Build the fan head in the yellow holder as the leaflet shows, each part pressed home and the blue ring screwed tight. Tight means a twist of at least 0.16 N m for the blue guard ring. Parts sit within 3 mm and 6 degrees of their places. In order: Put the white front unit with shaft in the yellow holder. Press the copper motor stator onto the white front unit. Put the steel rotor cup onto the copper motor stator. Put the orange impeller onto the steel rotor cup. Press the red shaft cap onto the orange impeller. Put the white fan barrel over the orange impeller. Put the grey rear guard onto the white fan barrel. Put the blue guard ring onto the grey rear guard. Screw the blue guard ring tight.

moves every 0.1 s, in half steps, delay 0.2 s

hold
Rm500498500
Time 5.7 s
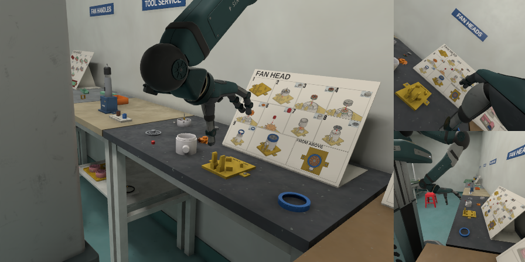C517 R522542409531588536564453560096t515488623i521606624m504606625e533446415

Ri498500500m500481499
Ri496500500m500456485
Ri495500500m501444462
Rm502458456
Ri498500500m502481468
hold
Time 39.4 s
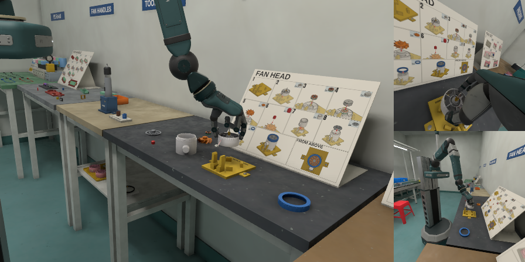C517 R528562454510596526596498471036t515512624i515581625m506546563e462431445

R500506494
R501504497500500500500
hold
hold
hold
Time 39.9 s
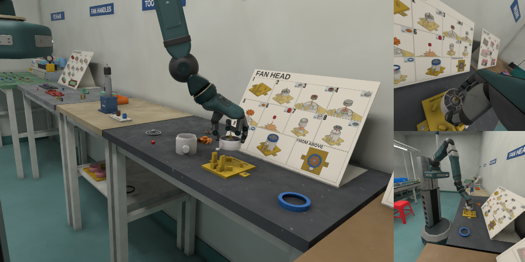C517 R529563451510596525595498470036t515512624i515581625m506546563e463432442

hold
R499514503504504499500
R499530503507508497500
R501536502
R500536500
R500532500
R500524500
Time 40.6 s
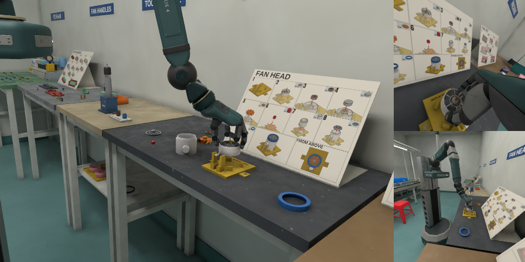C517 R529568452512595528594498466036t515512624i515581625m506546563e465437442

R500518500t502510499
R500514500
R499512498
R500508500
R500506500
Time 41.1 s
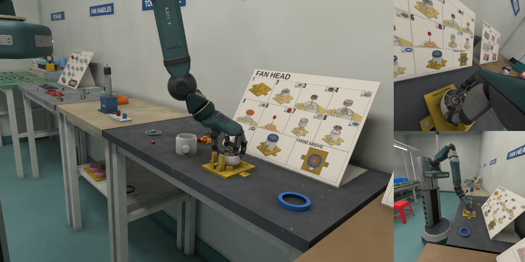C517 R529575452512595528594497466036t516512624i515581625m506546563e467443443

R500504500
hold
hold
hold
R500504500
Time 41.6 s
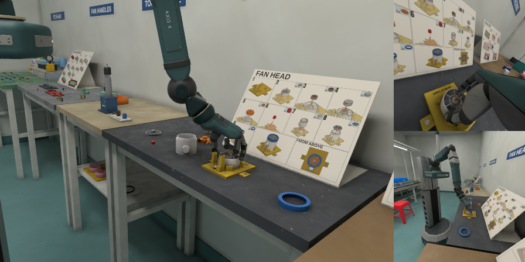C517 R529576452513595528594497466036t516512624i515581625m506546563e467444442

R500506500498496501500
R501508502496494501500
R501506502496496501500
hold
R500502500502502499500
R500502500504504499500
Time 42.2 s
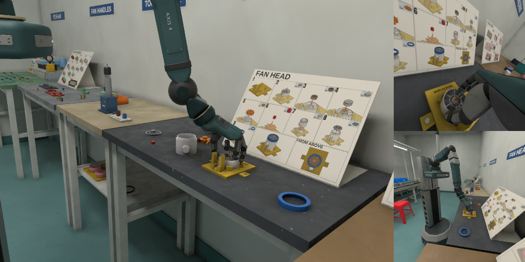C517 R529578452511596526595497469036t516512624i515581625m506546563e467445443

R500502500504504499500
R500502500504504499500
hold
R499502498501502497500
hold
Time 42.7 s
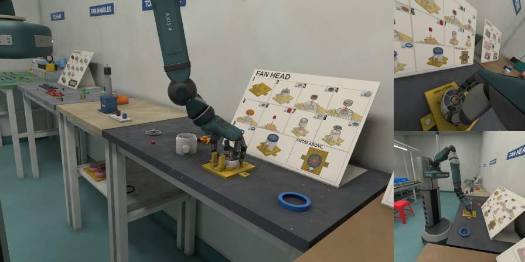C517 R529578452512595528594498466036t515512624i515581625m506546563e467446443

R500502500
hold
hold
Rt500505500i500495500
Rt501500500i501500500
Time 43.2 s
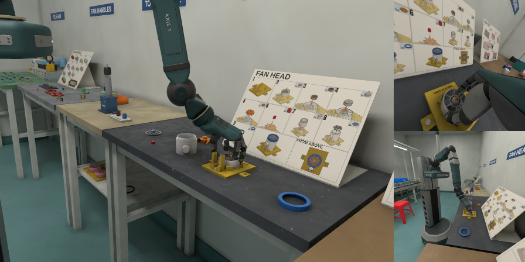C517 R529578452513595529594497466036t516512624i515581625m506546563e467446443

Rt500498500i500502500
Rt500495500i500504500
Rt500491500i500508500m500499503
Rt500490500i500508500m500499506
R500500500500500500500t500494500i500504500
Rt500499500m500500506
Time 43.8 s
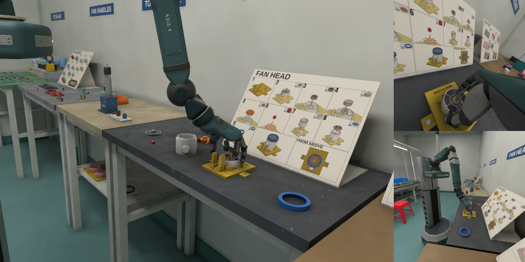C517 R529578452514595529594497466048t515504624i515589626m506545565e468446443

R501498497m500500505
Rm500499505
R499496498
R500492500
R500486500m500500501
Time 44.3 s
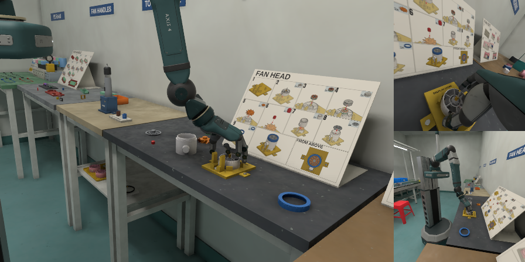C517 R529578452513595528594497466049t515503624i515590626m506544573e467446442

R500478500
R499468498
R500456500
R497452497
R495452491500502500500
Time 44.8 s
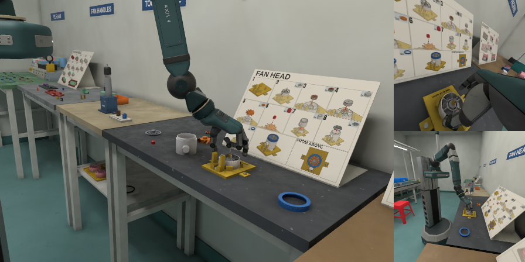C517 R529572451514595528594497465049t515503624i515590626m506544574e466441442

R494458489
R494466489501502502500
R496476491
R498486494500502500500
hold
